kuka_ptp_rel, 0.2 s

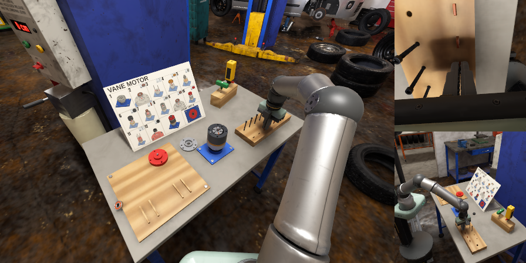R joints 25 48 19 73 -16 62 44, 654 -155 46, -1 0 -100, -75 -66 0, 2. Torso joints 488. Base. Head 2 45. Camera 14 153 644, 70 3 -71, 4 -100 0

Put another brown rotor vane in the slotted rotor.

PTP_REL {A1 -0.01, A2 -0.98, A3 0.10, A4 -0.72, A5 0.43, A6 1.65, A7 -0.30}
GRIP(0.0)
